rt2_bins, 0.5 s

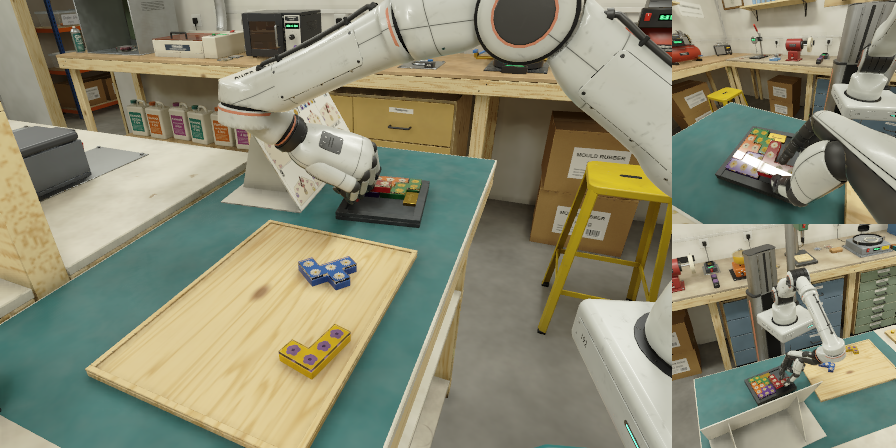R 546 -352 60, -9 -57 -81, -99 15 0, 9, tips 21 46 176, 22 87 178, 9 64 89, -14 61 79, -31 60 72. Camera 468 472 424, 13 -87 -48, -99 -13 -3

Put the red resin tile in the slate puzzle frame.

0 128 127 120 126 129 126 255 128 128 128 128 128 128 128 128 128 128 128 128 128 128 128
